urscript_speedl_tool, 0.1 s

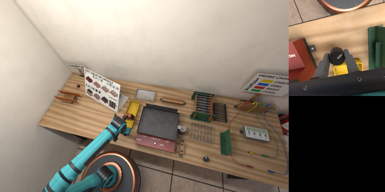R -226 1028 274, 0 100 0, -97 0 23, 35. Base. Camera 1957, -6 86 52, 100 7 0

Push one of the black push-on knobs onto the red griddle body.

speedl(in_tool([0.000, -0.022, -0.064, 0.00, 0.00, 0.68]), a=5)
rq_move(197)
set_base([0.000, 0.000, 0.00])
